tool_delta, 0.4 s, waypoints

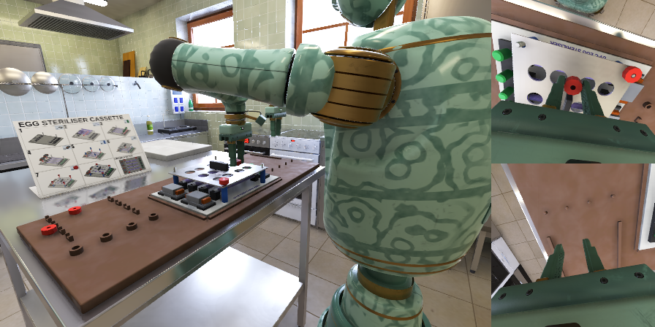R 135 159 1114, 0 100 0, -60 0 -80, 34. L -33 195 762, 0 100 0, -58 0 -82, 29. Base. Camera 323, -1 26 97, 100 3 0

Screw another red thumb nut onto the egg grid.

R500500500 L532421498500500418471
